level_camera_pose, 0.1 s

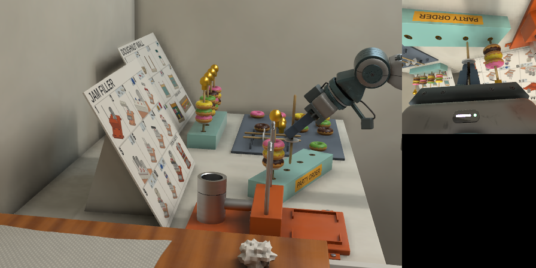R 210 352 1305, -66 70 28, -39 -1 -92, 5. Base. Camera 485, 1 27 96, 100 -2 0
R553588576434570528461499408005 B500500500

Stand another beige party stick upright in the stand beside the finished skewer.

R553589577434570528461499408000
